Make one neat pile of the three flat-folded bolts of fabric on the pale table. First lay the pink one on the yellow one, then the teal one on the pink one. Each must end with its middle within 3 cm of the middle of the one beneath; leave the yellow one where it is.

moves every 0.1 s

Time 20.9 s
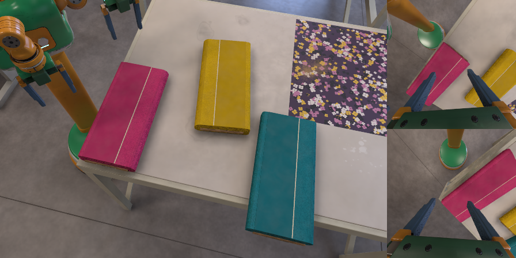C563 R409664359500600500585500553080e360614347 L452660420500600499584501554080e446612469

R498500500 L499500500
R499503501 L499503500
R499510501e501510500 L498510501e500510500
R499518500e500518500 L498518501e500518500
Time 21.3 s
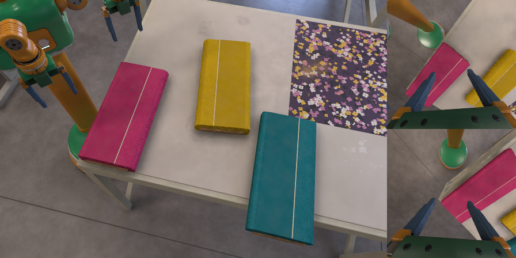C563 R409668359500600500585500553080e360616347 L452663420500600500584501554080e446613469

R498523500e500523500 L499522501e500523500
R498522500e500523500 L499522500e501523500
R498518500e501521501 L498518500e500520499
R499510500e501513501 L498510500e499512499
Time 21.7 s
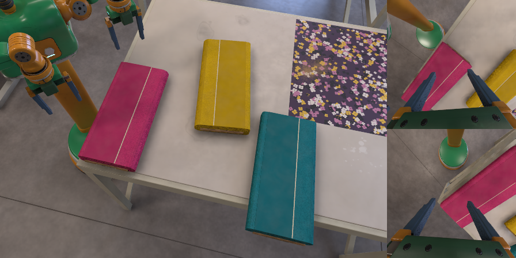C563 R409676358500600500585500553080e360625347 L452672420499600500584501554080e446623469

R499503501
hold
hold
hold
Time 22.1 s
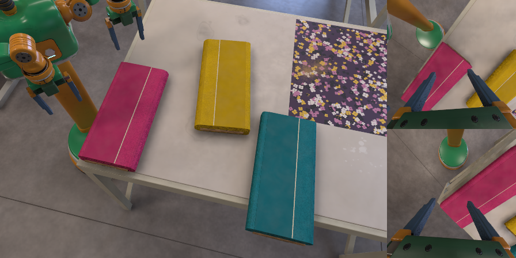C563 R409676359500600500585500553080e360626347 L452672420500600499584501554080e446624469

R497508497499499497480 L519513497503500492480
R495514494497497495460 L539525493507501485460
R495517492497497494500 L549529490508502481500
R496517491497497494474 L550528489507502479463
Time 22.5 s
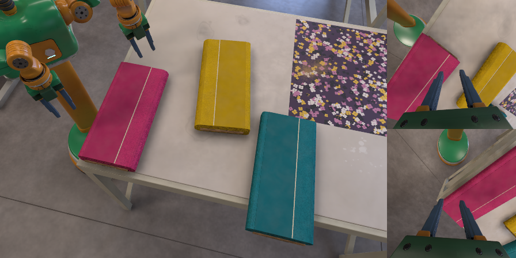C563 R408682356507600496583496556030e356628344 L468682417519598509583479552030e450622463

R495517492497497493500 L550527490505503478500
R495516493496497494479 L549526490505505477480
R495516493496497494500 L550525490504507475500
R495516493497497494500 L551524489504509474500
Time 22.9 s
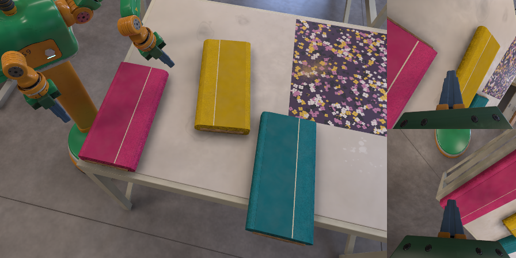C563 R407689353517598491580491560000e350631340 L490693413549586516574449544000e455621452

R495516492497497494500 L549521488503513473500
R495516492497497494500 L544518488501516472500
R495516493497497494500 L535513490499519473500
R495516493497497494500 L526509492499522475500
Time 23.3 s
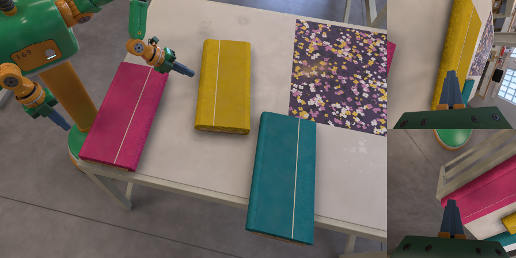C563 R405696349527596488576487564000e343636337 L508700410580560504557422527000e460627443

R495516493496497494500 L517504494498525478500
R495516493496497494500 L509501495498527481500e504517514
R495516493497497494500 L500499497498528484500e501509514
R495515493497497495500 L493498499499529487500
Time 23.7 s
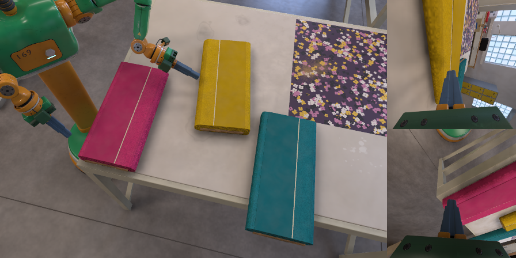C563 R404702346535593485572483567000e337641335 L513700408589538475542410512000e462633448

R496510496498498497500 L487497501499530491500e497497509
L484498503501531494500e497494502
L482500504503531498500
L480502504504531502500
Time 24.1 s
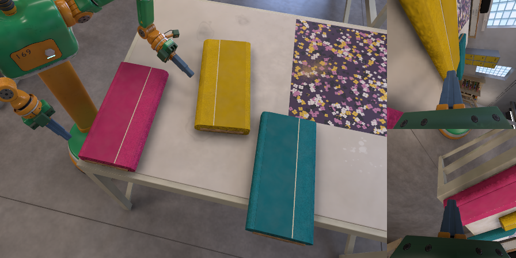C563 R404704345538591485570483569000e335643334 L507700408573531438534406493000e461631450

L478504505506531505500
L476506506508530507500e500496491
L477509507509528510500e503501487
L479510506510525511500
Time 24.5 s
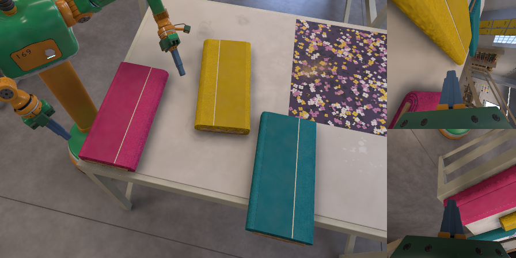C563 R404704345538591485571483569000e335643334 L497703410531546417535413465000e461629447

L486507505507516508500
hold
hold
hold
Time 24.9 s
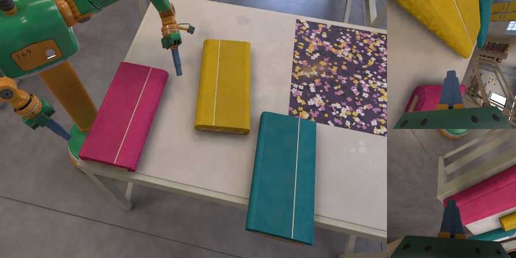C563 R404704345537591484571483569000e335643334 L494704411521551416536416458000e461630445

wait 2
L498499500
R498500501
L498499500
hold
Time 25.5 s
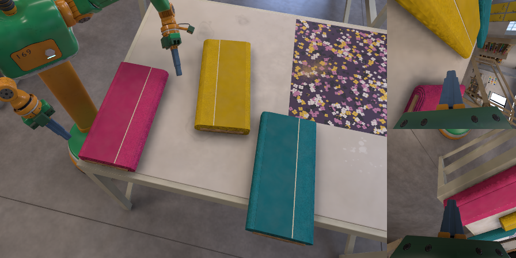C563 R403704345537591485571483569000e334643334 L494704411521551416536416459000e461630445

hold
R503517502 L490517501
R508533504e515515498 L481532503500501500500
R513532502 L478531504
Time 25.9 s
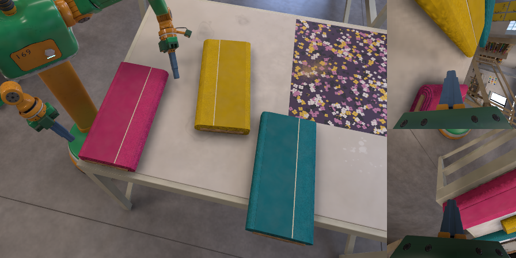C563 R405711346537592485571483569000e338646334 L491711411521550416536416459000e462634448

R514521498 L479520505
R508510492 L473510507500502503500
R501503486 L464504511501503507500
R498500483 L464503510500504508500
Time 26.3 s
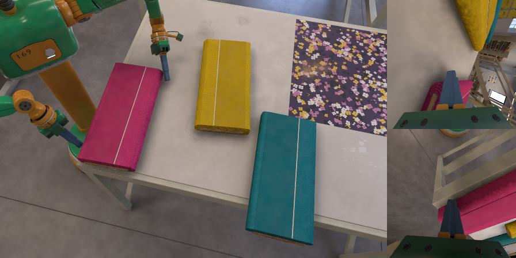C563 R409717343537592485571483569000e341649334 L480716414518551416538418458000e463637451

R498500484 L467501509499504508500
R499500485 L468501508499504508500
R500500485 L467500507499504508500
R499499485 L466500506499504508500
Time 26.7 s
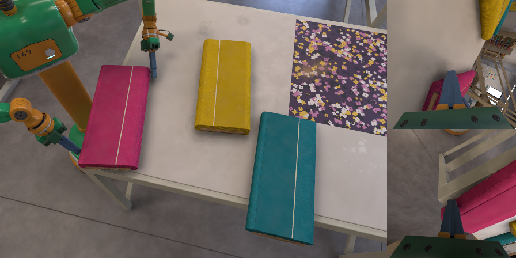C563 R409717336537592485570483569000e339649334 L467716417508551414545422457000e463638452

R500499485 L466499505499504508500
R500500486 L466499505499504508500
R500500487 L467499504499504508500
R501500487 L467499503499504508500
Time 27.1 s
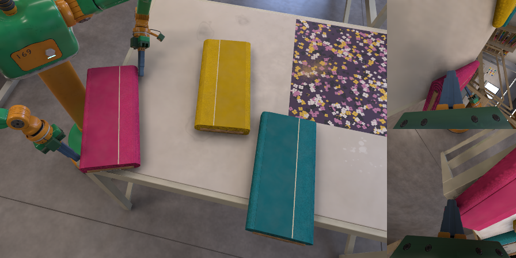C563 R409717330537592485570483569000e338649334 L454717419498550414551426456000e463639453

R501500489 L470498502499504507500
R500500493 L481499501
L492499500500502502500
L497500500
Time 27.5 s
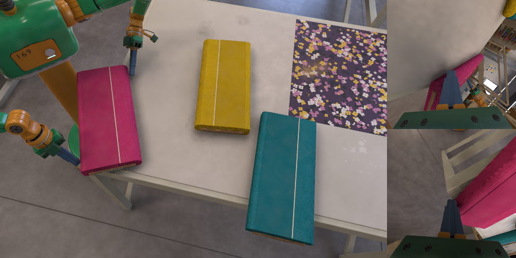C563 R410717327537592485571483569000e338650334 L446716420492549413554429455000e463641454

hold
R497498501 L498498503499500499510
R486489501 L496490517495500495508
R474478502 L492481531491500490518
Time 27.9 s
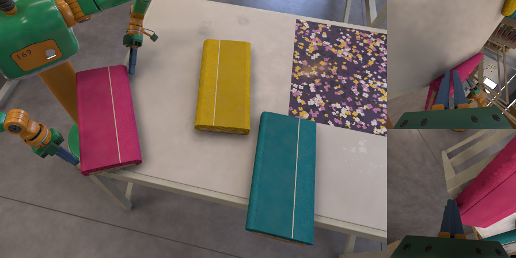C563 R408715327537591485571483569000e336649334 L446715422493547412552427456006e463642455

R468473503 L483480530488499488500
R467473503 L473485519488498487518
R467474502 L462491506488496487500
R468474501 L455494497489495487518
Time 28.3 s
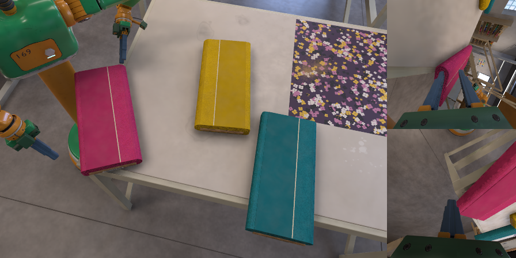C563 R397705328538591484570482569000e321644336 L437709431502535407540414468036e459651465

R468474501 L453496493489495487500
R469476502 L453498493490495487510
R480485501 L459503494491494488500
R492494501 L466507495492493488508
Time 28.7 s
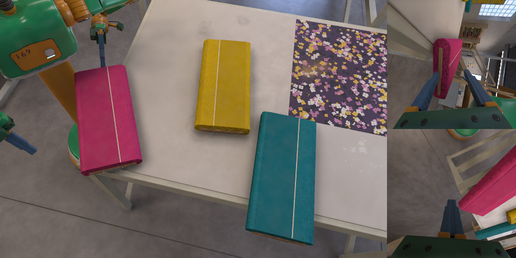C563 R384694328538591484570482569000e310642340 L419708429518520404525404484064e445667478

R499500500 L471511495493491488500
L474514494494490488508
L474515494494490488500
L476513495495491489500
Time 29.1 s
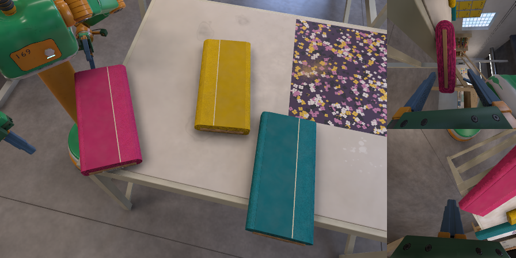C563 R384694328538591485571483569000e311642340 L406714426536504407506400498080e425681481

L485509498498494493500
L495504499
hold
hold
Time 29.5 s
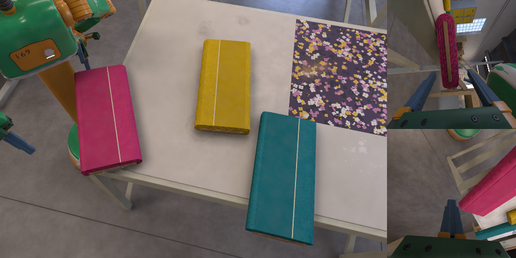C563 R383694328538591485570483569000e311642340 L402716426542500409500400500080e417685480

hold
hold
R500500500 L500501501
hold
R501500500
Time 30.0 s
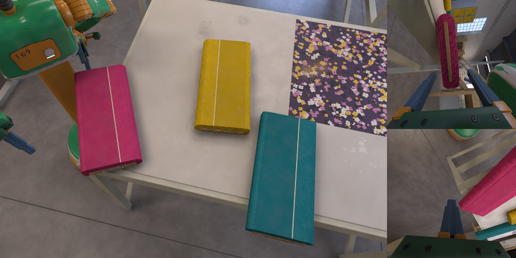C563 R383694328538591485571483569000e311642340 L402716426541500409500400500080e418685480

L500501500
hold
R500500500
L503501493
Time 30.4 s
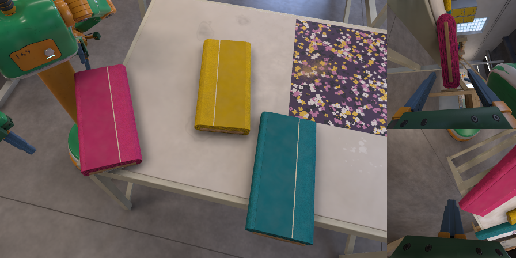C563 R384694328538591485570483569000e311642340 L402716426541500409500400500080e417685480

L508502481
L512502472
L513501470499500500500
L513500470499500500497
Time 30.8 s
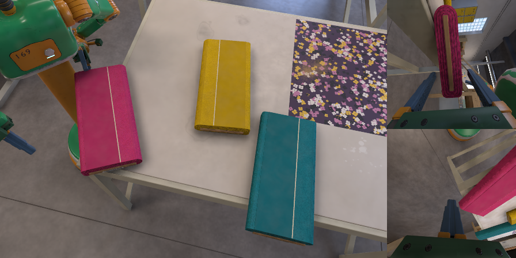C563 R384694328538591485571483569000e311642340 L406717417542500409500400500080e421686478

L513500470
L513500470
L513500471
L510500477
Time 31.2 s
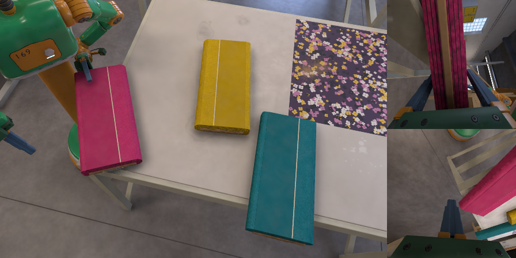C563 R384694328538591485571483569000e311642340 L412717403542499409500400501077e425688475

L505500489
hold
L500500501500500499500
L500500501500500499460
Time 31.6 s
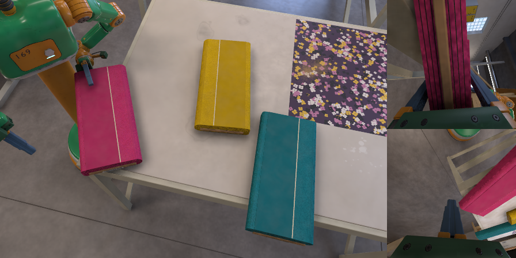C563 R384694328538591485571483569000e311642340 L414717400542500409500400501077e426689475

L500500500500500500460
L500500500500500500460
L500500500500500500490
L500495501499500500490
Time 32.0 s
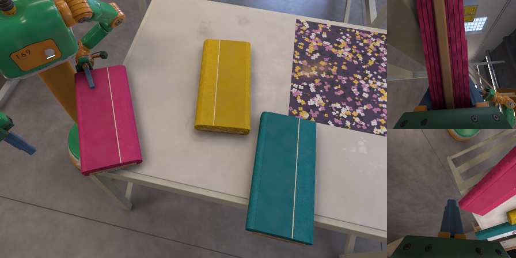C563 R384694328538591485571483569000e311642340 L414717400542500409500400500045e426689475

L500489501498500499490
L502483498496500498490
L506479494493500497490
L514477486491500497500
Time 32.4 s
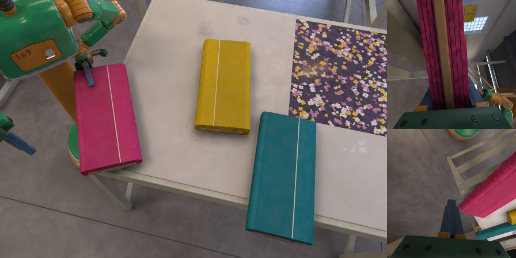C563 R384694328538591485571483569000e311642340 L415712399541500409500400500044e428687476

L524479477491499496500
L523485477e514504488
L513491489
hold
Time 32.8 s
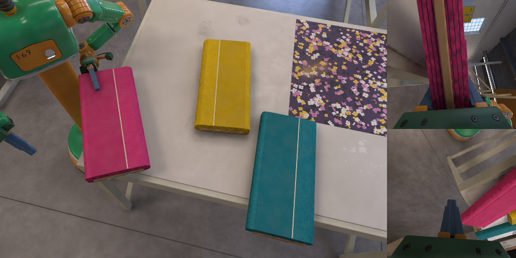C563 R384694328537591485571483569000e311642340 L423707391542496409499400504044e434687473

hold
hold
L512491493496499498500
L526486485497497499500
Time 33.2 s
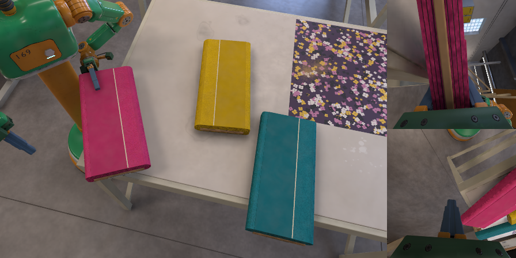C563 R384694328538591485571483569000e311642340 L424706390542497409499400503044e435686473

L535482481497495500500
L539482481495494499500
L541481479494495499500
L544481478495495498500
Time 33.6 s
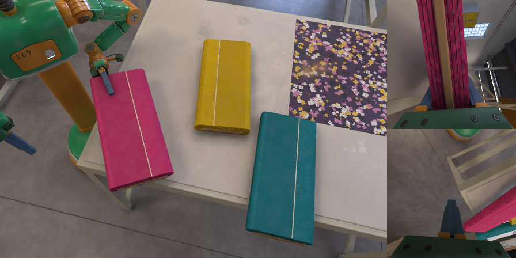C563 R384694328538591485571483569000e311642340 L440701382547503412504400500044e444682470

L545481478495494498500
L545481478495494498500
L546481478495494498500
L546481478495495498500
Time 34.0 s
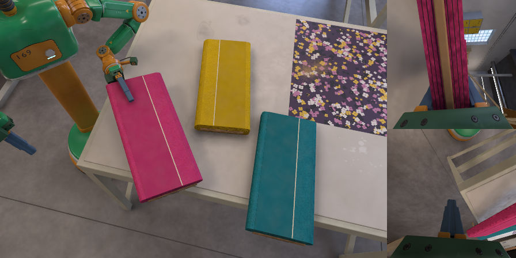C563 R384694328538591485571483569000e310642340 L459696372553508415509400497044e453675465

L546481479495494498500
L546480480496494498500
L546479482496493498500
L548478483495492498500
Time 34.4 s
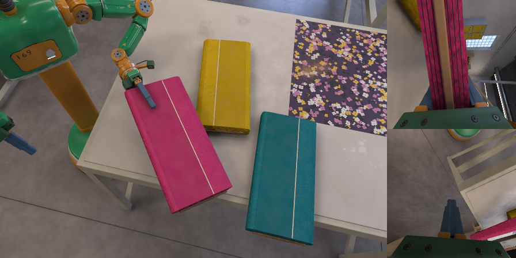C563 R384694328537591485571483569000e310642340 L479690363557512419514401495044e458670460

L549479486496491499500
L549478487497491499500
L549477489497491499500
L549477489497490499500
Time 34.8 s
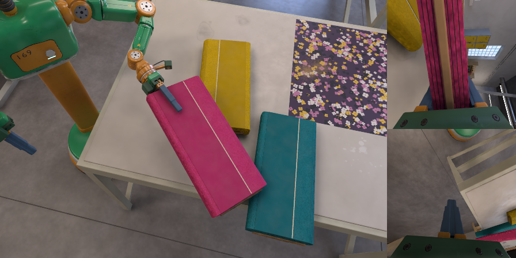C563 R384694328537591485571483569000e310642340 L497685359564519426520402493044e461669454

L549475488496491498500
L549475489497490498500
L549476489498491499500
L548476490498491499500
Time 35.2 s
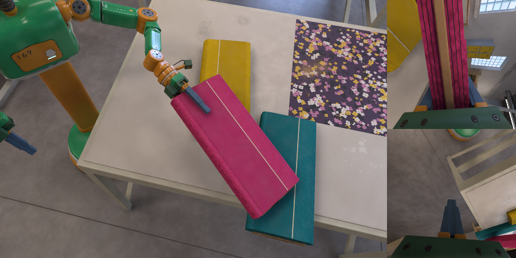C563 R384694328537591484571483569000e310642340 L520678354570528435530405491044e464668442

L547475491497490498500
L543477492498491498500
L539478493498493499500
L534479495497492497500
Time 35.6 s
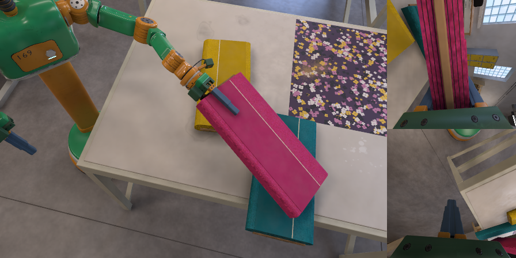C563 R384694328537591484571483569000e310642340 L539673349575534443536407493044e464663425

L519485498
hold
L499491502497500495500
hold
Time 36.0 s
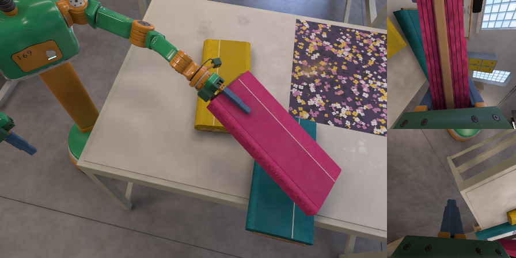C563 R384694328537591485571483569000e310642340 L544671348577534446537407494044e463659419

hold
L496502498496502499500
L499509499496499499500
L496515499497500500500
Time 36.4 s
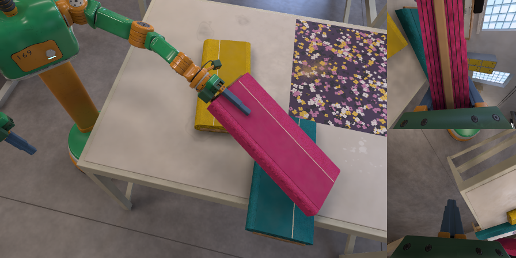C563 R384694328537591485571483569000e310642340 L544673348576535446539408496044e462660418

L496513500
L500506503499498496500
L495503501500502500500
L497497501499501500500
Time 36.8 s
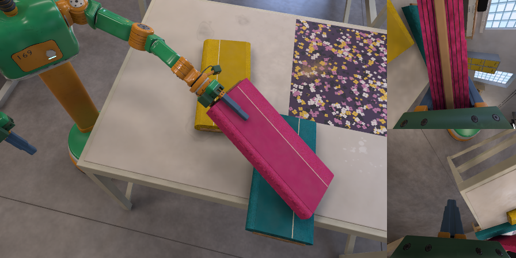C563 R384694328537591485571483569000e310642340 L544678348575536445540409495043e462661418

L497498502500500500500
L494498502
L491499503500500501500
L488499504
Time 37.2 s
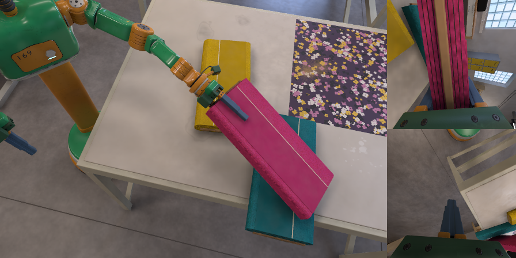C563 R384694328537592485571483569000e310642340 L543678347576536445540408495044e462662418

L485498505
L484499504
L484500504
L486500503
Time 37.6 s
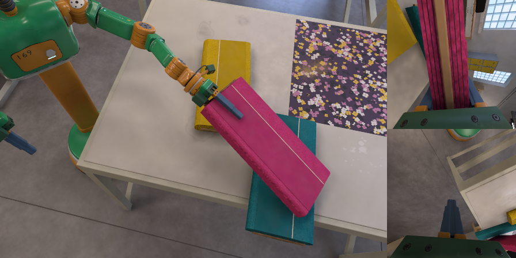C563 R384694328537591485571483569000e310642340 L539678349577534446538408496044e463665423

L487500503
L489500503
hold
hold
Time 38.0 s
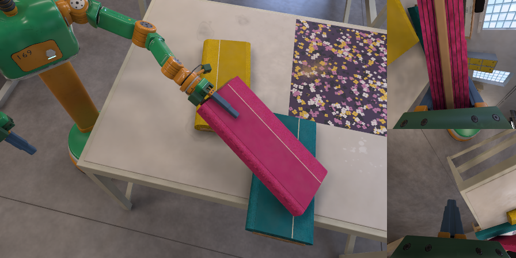C563 R384694328537591485571483569000e310642340 L537678350577533446537407496044e463666425

hold
hold
R498495501e502492500 L495496501e501488498
R498487501e502484500 L495488501e501480498
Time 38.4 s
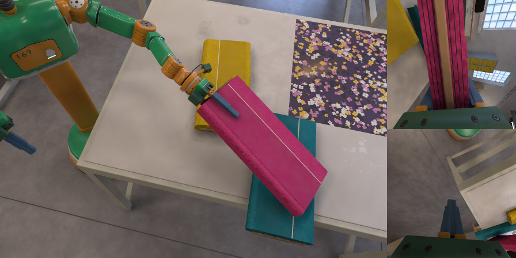C563 R384693328537591485571483569000e310641340 L537677349577534446538408495044e463665425

R498478501e502478499 L495478501e501474498
R497474501e502476499 L494471502e501474498
R497472501e502476499 L495467501e500475498
R497475501e503477499 L497470501e500479499
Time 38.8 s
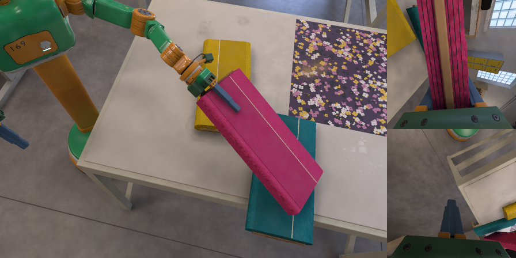C563 R384682328537591485571483569000e310632341 L536667349573542445545411492044e464653425

R498480501e503480499 L500473501e499483499
R498486501e502483498 L500481502e498487500
R498493501e502489498 L498491501e498493499
Le499499498
